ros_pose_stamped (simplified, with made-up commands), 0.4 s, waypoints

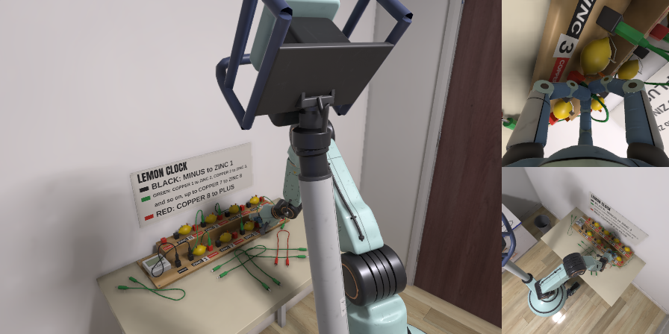R 559 -174 44, 81 0 -58, 58 -1 81, 2, tips 0 -1 124, 11 7 133, -11 7 133. Base. Camera -300 563 697, 72 -60 -34, -65 -76 -4
pose: {position: {x: 0.5586, y: -0.1738, z: 0.0438}, orientation: {x: 0.631, y: 0.625, z: 0.325, w: 0.324}}
gripper: {position: 0.0020}
thumb: {thumb_x: 0.0000, thumb_y: -0.0008, thumb_z: 0.1235}
index: {index_x: 0.0106, index_y: 0.0075, index_z: 0.1327}
middle: {middle_x: -0.0113, middle_y: 0.0070, middle_z: 0.1329}
base: {forward: 0.0000, left: 0.0000, turn_left: 0.000}

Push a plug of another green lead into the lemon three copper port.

pose: {position: {x: 0.5582, y: -0.1737, z: 0.0517}, orientation: {x: 0.634, y: 0.626, z: 0.322, w: 0.320}}
gripper: {position: 0.0266}
thumb: {thumb_x: 0.0000, thumb_y: -0.0176, thumb_z: 0.1298}
index: {index_x: 0.0212, index_y: 0.0127, index_z: 0.1327}
middle: {middle_x: -0.0211, middle_y: 0.0128, middle_z: 0.1328}
